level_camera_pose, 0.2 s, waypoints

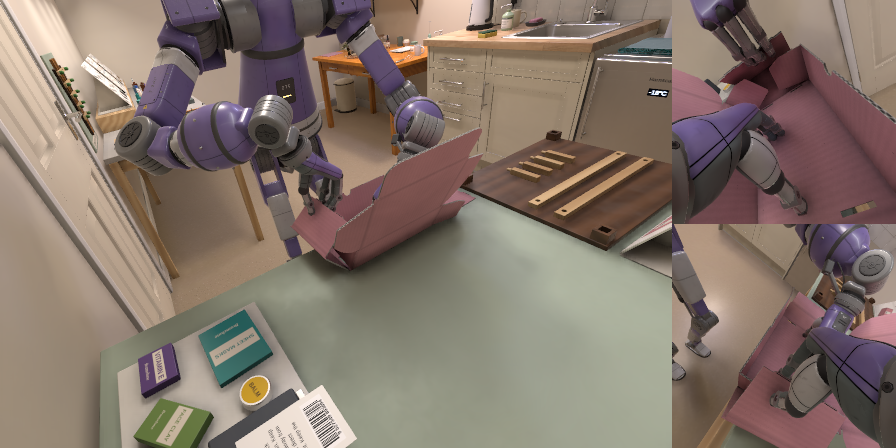R -88 376 630, -16 98 -10, 83 19 52, 4, tips 16 27 124, 21 48 125, 3 43 124, -13 46 121. L 64 465 669, -1 100 -1, 77 1 63, 91, tips 14 5 125, 21 -101 125, 5 -101 124, -12 -101 121. Base. Camera 1261, -8 56 83, 99 14 0
R478594408484598490583519552004t500500500i500500500m500500500r500500500 L516616417499600499577501563091t500500500i500500500m500500500r500500500 B500500500

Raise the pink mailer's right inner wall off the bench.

R478594407489599493583513554005t500498500i500501500m500502500r500502500 L516617418500600500577500564092t501502500i500502501m499499501r500501500
